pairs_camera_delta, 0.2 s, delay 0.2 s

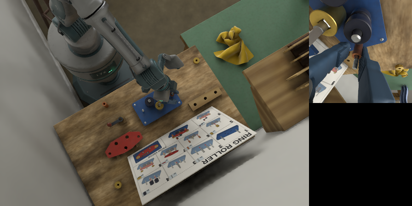R 82 -40 996, 40 21 89, 16 -97 16, 25. Camera 1033, 0 -18 -98

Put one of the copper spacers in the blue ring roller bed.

position x=-1 y=-10 z=-44 rotation rx=+0.1 ry=+0.0 rz=+0.0
